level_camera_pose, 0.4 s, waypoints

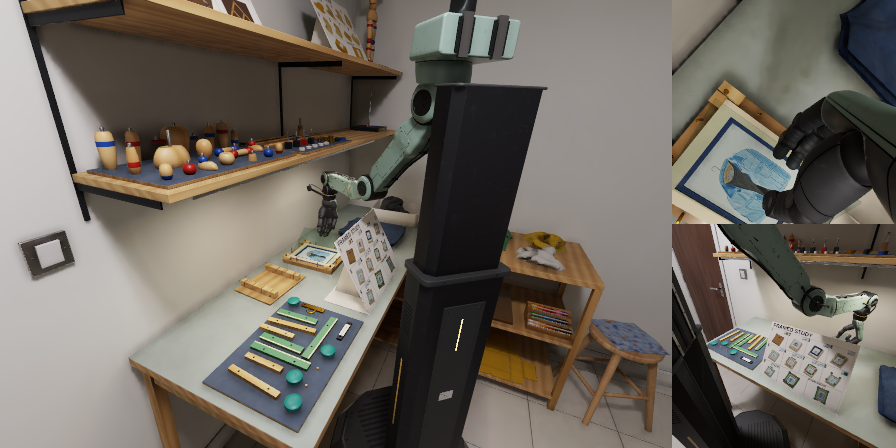R -57 610 1407, -25 76 -61, 31 65 69, 36, tips 19 31 149, 31 86 150, 8 86 150, -13 49 79. Base. Camera 741, 1 38 93, 100 -3 0
R486653602475576439531565569036t500500500i500500500m500500500r500500500 B500500500

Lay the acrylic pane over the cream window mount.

R485645599475576439531565569035t500501500i500497500m500498499r500500499
